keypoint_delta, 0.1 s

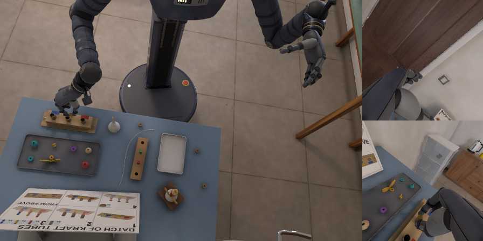R -253 1076 436, 5 97 -24, -98 0 -18, 2, tips 15 34 125, 16 56 126, 7 45 64, -10 42 57, -22 42 52. L 458 658 466, -79 12 -60, -61 -5 79, 96, tips 15 12 123, 21 -106 124, 4 -106 125, -13 -107 122, -28 -104 102. Camera 1194, 16 92 37, 99 -17 0

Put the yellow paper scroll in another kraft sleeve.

R483504513491501501500501504t501509498i502491497m500500500r500499501l500500500 L501500500
